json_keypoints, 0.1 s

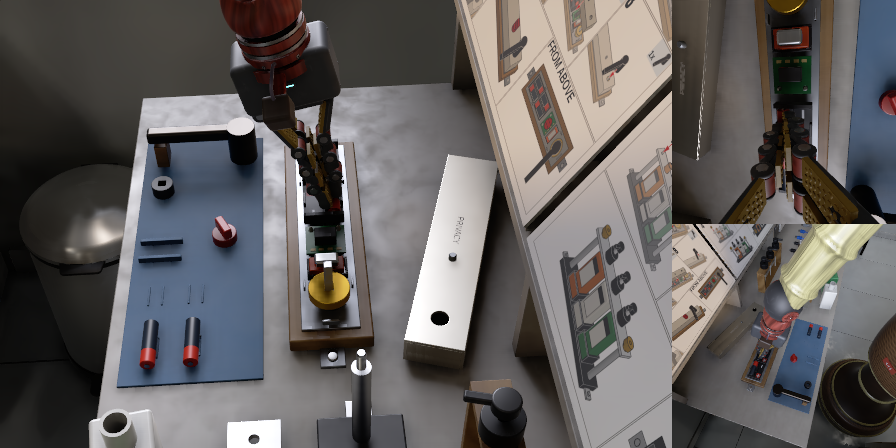R 629 -164 49, 19 -13 -97, -80 56 -23, 0. Camera 219 -725 707, 42 56 -72, 79 -62 -2
{"arm": {"points": [606.4, -148.6, 166.0, 637.1, -169.7, 51.5, 621.1, -158.6, 46.9]}}

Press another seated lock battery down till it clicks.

{"arm": {"points": [607.0, -148.7, 156.9, 637.9, -169.6, 42.4, 621.9, -158.4, 37.8]}}
